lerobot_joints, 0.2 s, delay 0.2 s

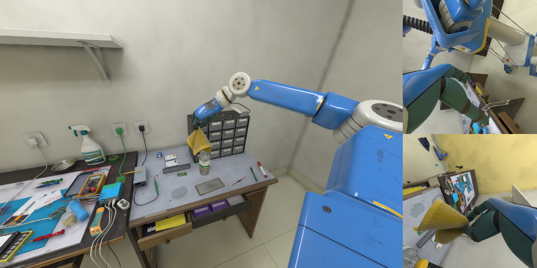R joints 87 101 -70 104 -51 53 109, 568 -320 1095, 56 -7 -83, 17 98 3, 0, tips 18 43 121, 21 61 124, 4 41 123. L joints -31 77 62 121 141 -96 -95, 299 362 1043, 46 -21 -87, 42 91 0, 95, tips 15 8 124, 21 -102 126, 4 -101 126. Torso joints 499. Base. Head -32 27. Camera 129 -49 1319, 75 -48 -45, -54 -84 0
{"right_j1.pos": 86.7, "right_j2.pos": 100.7, "right_j3.pos": -69.6, "right_j4.pos": 104.0, "right_j5.pos": -51.0, "right_j6.pos": 52.9, "right_j7.pos": 108.5, "right_grip.pos": 0, "right_thumb_x.pos": 17.6, "right_thumb_y.pos": 42.8, "right_thumb_z.pos": 121.0, "right_index_x.pos": 21.2, "right_index_y.pos": 60.7, "right_index_z.pos": 123.8, "right_middle_x.pos": 4.1, "right_middle_y.pos": 41.3, "right_middle_z.pos": 122.9, "left_j1.pos": -31.0, "left_j2.pos": 76.7, "left_j3.pos": 62.3, "left_j4.pos": 121.5, "left_j5.pos": 140.6, "left_j6.pos": -96.4, "left_j7.pos": -94.5, "left_grip.pos": 99, "left_thumb_x.pos": 15.3, "left_thumb_y.pos": 8.4, "left_thumb_z.pos": 124.2, "left_index_x.pos": 21.3, "left_index_y.pos": -101.9, "left_index_z.pos": 125.5, "left_middle_x.pos": 3.7, "left_middle_y.pos": -101.5, "left_middle_z.pos": 125.8, "t1.pos": 498.6, "forward.pos": 0.0, "left.pos": 0.0, "turn_left.pos": 0.0, "pan.pos": -32.5, "tilt.pos": 26.8}

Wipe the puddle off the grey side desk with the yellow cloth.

{"right_j1.pos": 86.7, "right_j2.pos": 100.7, "right_j3.pos": -69.6, "right_j4.pos": 104.0, "right_j5.pos": -51.0, "right_j6.pos": 53.0, "right_j7.pos": 108.5, "right_grip.pos": 0, "right_thumb_x.pos": 16.9, "right_thumb_y.pos": 46.4, "right_thumb_z.pos": 119.7, "right_index_x.pos": 21.0, "right_index_y.pos": 56.4, "right_index_z.pos": 122.4, "right_middle_x.pos": 4.3, "right_middle_y.pos": 41.3, "right_middle_z.pos": 122.1, "left_j1.pos": -31.0, "left_j2.pos": 76.7, "left_j3.pos": 62.3, "left_j4.pos": 121.5, "left_j5.pos": 140.6, "left_j6.pos": -96.4, "left_j7.pos": -94.5, "left_grip.pos": 99, "left_thumb_x.pos": 15.4, "left_thumb_y.pos": 8.4, "left_thumb_z.pos": 124.5, "left_index_x.pos": 21.2, "left_index_y.pos": -101.1, "left_index_z.pos": 125.7, "left_middle_x.pos": 3.7, "left_middle_y.pos": -100.9, "left_middle_z.pos": 125.7, "t1.pos": 498.6, "forward.pos": 0.0, "left.pos": 0.2, "turn_left.pos": 0.0, "pan.pos": -32.5, "tilt.pos": 26.8}
